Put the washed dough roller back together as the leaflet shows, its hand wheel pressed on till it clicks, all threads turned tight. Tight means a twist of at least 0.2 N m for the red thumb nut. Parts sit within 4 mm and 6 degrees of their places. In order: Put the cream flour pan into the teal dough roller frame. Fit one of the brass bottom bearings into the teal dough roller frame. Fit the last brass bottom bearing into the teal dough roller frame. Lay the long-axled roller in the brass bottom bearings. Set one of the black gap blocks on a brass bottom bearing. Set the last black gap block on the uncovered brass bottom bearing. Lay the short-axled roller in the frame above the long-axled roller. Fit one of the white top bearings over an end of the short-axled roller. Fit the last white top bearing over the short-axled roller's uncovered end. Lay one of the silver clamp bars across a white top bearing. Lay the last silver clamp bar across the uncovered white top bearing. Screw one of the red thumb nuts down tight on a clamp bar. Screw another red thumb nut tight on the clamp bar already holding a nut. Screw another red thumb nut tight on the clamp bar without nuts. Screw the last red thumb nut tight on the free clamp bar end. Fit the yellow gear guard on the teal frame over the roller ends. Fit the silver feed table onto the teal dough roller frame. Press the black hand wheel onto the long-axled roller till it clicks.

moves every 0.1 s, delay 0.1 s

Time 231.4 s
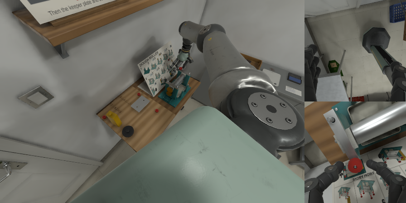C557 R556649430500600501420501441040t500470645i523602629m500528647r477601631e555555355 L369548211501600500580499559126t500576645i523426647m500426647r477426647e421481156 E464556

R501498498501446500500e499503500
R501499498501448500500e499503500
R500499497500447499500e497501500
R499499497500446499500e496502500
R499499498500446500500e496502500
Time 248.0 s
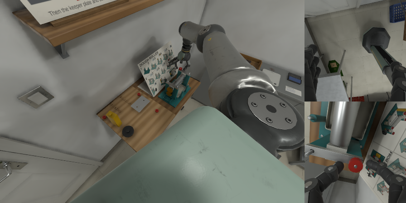C557 R556649430500600501403500523040t500470645i523602629m500528646r477602629e555555355 L369548211501600500580499559126t500576645i523426647m500426647r477426647e421481156 E464556

R500499498501449499500
R500498497500449500500e498502500
R500498498500449500500
R500499498500449499500e494503501
R500498498500449499500e494503502
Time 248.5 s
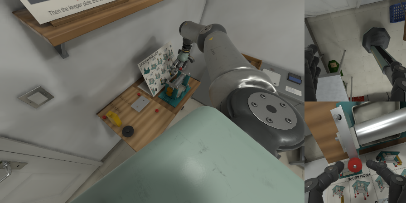C557 R556649430500600501428501431040t500470645i523602629m500528646r477603629e556555355 L369548211501600500580499559126t500576645i523426647m500426647r477426647e421481156 E464556

R500499498500449500500e497502500
R500499498500449500500e498501500
R500499498500449499500e497500500
R500499498500449499500e496501500
R500499498500448500500e497502500
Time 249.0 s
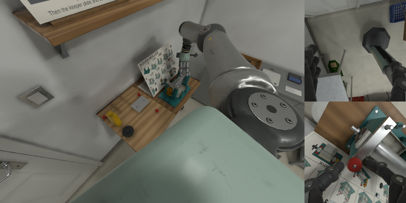C557 R556649430500600501526501403040t500470645i523602629m500528646r477603629e555555355 L369548211501600500580499559126t500576645i523426647m500426647r477426647e421481156 E464556

R500499498500448500500e497502500
R501499498501448500500e499504500
R500498498501449500500
R501499497500449500500e502497500
R500499497500448500500
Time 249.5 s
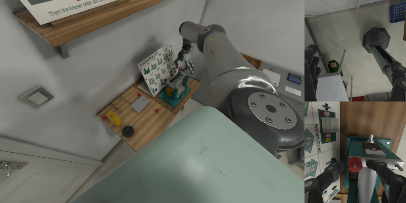C557 R556649430500600501591501459040t500470645i523602629m500528646r477603629e556555355 L369549211501600500580499559126t500576645i523426647m500426647r477426647e421481156 E464556

R500499497500452500500
R500498498500471499500
R500499498500490500500
hold
hold
